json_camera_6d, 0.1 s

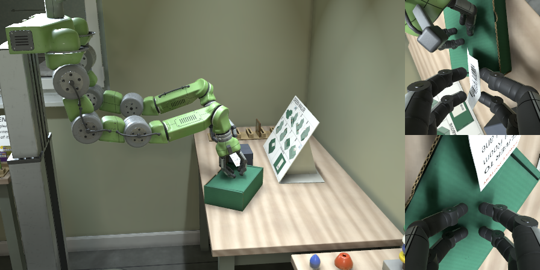R 132 145 1718, 31 88 36, 94 -34 3, 13, tips 18 -13 146, 18 16 147, -18 16 147, -18 -14 146. L 106 29 1816, 42 89 -19, -62 44 65, 14, tips 19 15 147, 18 -15 146, -18 -15 146, -18 15 146. Base. Camera 1599, -2 -94 -34
{"right": {"position": [0.132, 0.145, 1.718], "rotation": [-0.146, -0.330, 0.933, 0.939, -0.342, 0.026], "gripper": 0.013, "thumb": [0.018, -0.013, 0.146], "index": [0.018, 0.016, 0.147], "middle": [-0.018, 0.016, 0.147], "ring": [-0.018, -0.014, 0.146]}, "left": {"position": [0.106, 0.029, 1.816], "rotation": [-0.658, 0.156, -0.737, -0.622, 0.438, 0.649], "gripper": 0.014, "thumb": [0.019, 0.015, 0.147], "index": [0.018, -0.015, 0.146], "middle": [-0.018, -0.015, 0.146], "ring": [-0.018, 0.015, 0.146]}, "base": [0.000, 0.000, 0.000]}

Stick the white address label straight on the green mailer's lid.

{"right": {"position": [0.131, 0.138, 1.712], "rotation": [-0.147, -0.329, 0.933, 0.941, -0.337, 0.029], "gripper": 0.016, "thumb": [0.019, -0.016, 0.147], "index": [0.018, 0.016, 0.147], "middle": [-0.018, 0.016, 0.147], "ring": [-0.018, -0.016, 0.147]}, "left": {"position": [0.106, 0.030, 1.816], "rotation": [-0.658, 0.156, -0.737, -0.623, 0.438, 0.649], "gripper": 0.014, "thumb": [0.019, 0.015, 0.147], "index": [0.018, -0.015, 0.147], "middle": [-0.018, -0.015, 0.147], "ring": [-0.018, 0.016, 0.146]}, "base": [0.000, 0.000, 0.000]}
